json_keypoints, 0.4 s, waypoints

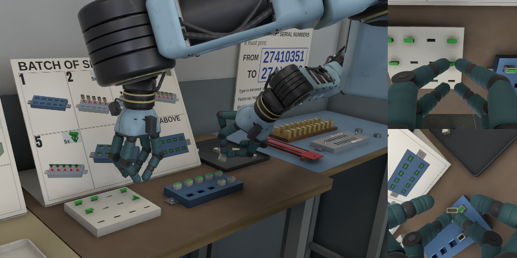R 383 -140 90, 62 -17 -76, -73 -47 -49, 37, tips 19 -26 111, 19 27 111, -19 8 129, -19 -8 129. L 472 96 73, 0 0 -100, -29 -96 0, 5, tips 19 11 131, 19 -11 131, -19 -11 131, -19 10 131. Base. Camera 2 727 394, 46 -84 -27, -86 -50 8
{"right": {"points": [307.7, -119.5, 181.3, 403.4, -126.7, 103.8, 361.8, -153.6, 75.8], "thumb": [18.6, -26.5, 110.8], "index": [18.6, 26.6, 110.9], "middle": [-18.6, 7.8, 128.8], "ring": [-18.6, -8.1, 128.7]}, "left": {"points": [471.9, 95.7, 192.9, 467.9, 83.7, 72.9, 475.1, 107.9, 72.9], "thumb": [18.5, 10.6, 131.3], "index": [18.6, -10.9, 130.9], "middle": [-18.6, -10.6, 131.0], "ring": [-18.6, 10.4, 130.9]}, "base": [0.0, 0.0, 0.000]}

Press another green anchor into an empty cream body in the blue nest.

{"right": {"points": [286.3, -44.7, 158.4, 387.4, -45.3, 87.9, 366.0, -97.0, 80.4], "thumb": [18.6, -26.2, 110.6], "index": [18.6, 26.1, 110.2], "middle": [-18.6, 2.8, 126.8], "ring": [-18.6, -3.1, 126.7]}, "left": {"points": [501.1, 141.5, 189.2, 497.2, 129.7, 69.2, 504.5, 154.2, 69.2], "thumb": [18.5, 10.7, 131.3], "index": [18.6, -10.5, 130.9], "middle": [-18.6, -10.7, 130.9], "ring": [-18.6, 10.1, 131.0]}}
